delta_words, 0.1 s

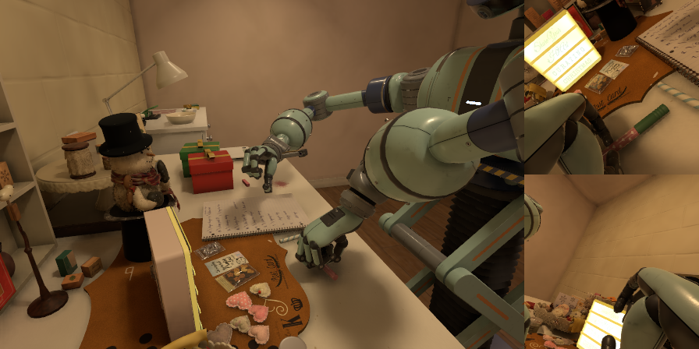R -12 247 588, -13 58 -80, -34 -79 -52, 20, tips 17 22 106, 17 71 108, 6 43 74, -10 40 66. L 103 376 465, 1 100 -1, 97 -1 25, 0, tips 18 -35 107, 19 -55 108, 6 -45 63, -11 -43 56. Camera 379, -1 35 94, 100 3 0

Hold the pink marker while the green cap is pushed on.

R right 0 open 1t500500500i500500500m500500500r500500499 L down 7 near 1 cw 2 close 1t501488495i503514489m500500500r500500500
